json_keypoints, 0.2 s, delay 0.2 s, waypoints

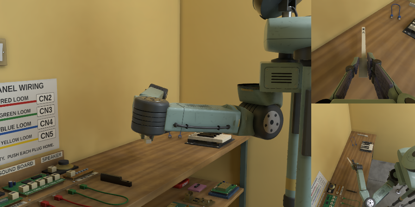R 661 -274 105, 32 -58 -75, -88 -48 0, 21. Base. Camera 242 1168 440, 25 -96 -14, -97 -26 0
{"arm": {"points": [622.7, -203.8, 194.4, 679.6, -263.9, 105.1, 643.3, -283.7, 104.9]}, "base": [0.0, 0.0, 0.000]}

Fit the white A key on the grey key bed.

{"arm": {"points": [561.9, -238.0, 194.8, 620.2, -293.0, 104.9, 604.8, -305.8, 105.0]}, "base": [0.1, 0.0, 0.000]}
